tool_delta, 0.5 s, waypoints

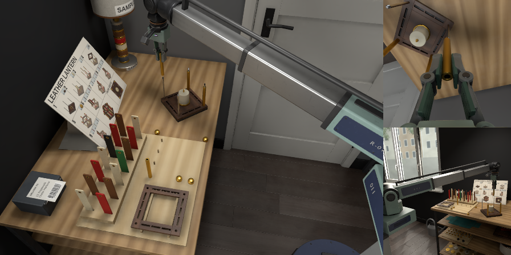R -118 662 995, 0 100 -1, -89 1 45, 13. Base. Camera 917, 1 74 68, 100 -1 0

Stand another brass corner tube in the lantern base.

R496503518500500498493 B500500500
